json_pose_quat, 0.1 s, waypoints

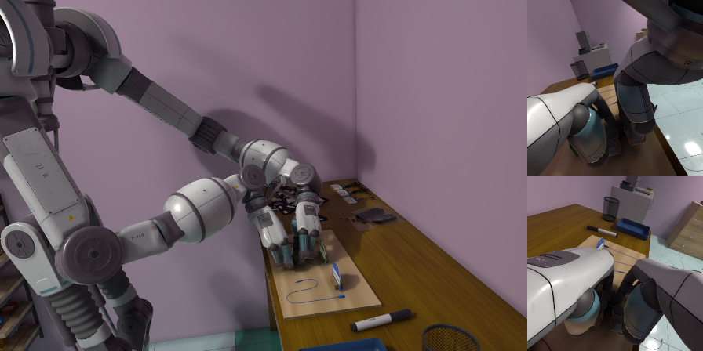R 593 -45 9, 25 15 -96, 19 -98 -11, 0, tips 22 48 133, 28 68 136, 9 56 79. L 623 -43 9, -25 -24 -94, -29 94 -16, 0, tips 23 -49 133, 28 -65 136, 8 -56 78. Base. Camera 622 -949 535, -8 96 -28, 99 6 -8
{"right": {"position": [0.593, -0.045, 0.009], "rotation": [0.066, -0.985, -0.086, -0.133], "gripper": 0.000, "thumb": [0.022, 0.048, 0.133], "index": [0.028, 0.068, 0.136], "middle": [0.009, 0.056, 0.079]}, "left": {"position": [0.623, -0.043, 0.009], "rotation": [0.143, 0.131, -0.976, 0.103], "gripper": 0.000, "thumb": [0.023, -0.049, 0.133], "index": [0.028, -0.065, 0.136], "middle": [0.008, -0.056, 0.078]}, "base": [0.000, 0.000, 0.000]}

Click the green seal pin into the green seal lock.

{"right": {"position": [0.598, -0.045, 0.008], "rotation": [0.061, -0.985, -0.084, -0.135], "thumb": [0.029, 0.070, 0.121], "index": [0.032, 0.048, 0.122], "middle": [0.009, 0.056, 0.078]}, "left": {"position": [0.619, -0.044, 0.008], "rotation": [0.144, 0.130, -0.976, 0.103], "thumb": [0.028, -0.070, 0.120], "index": [0.033, -0.044, 0.121]}}
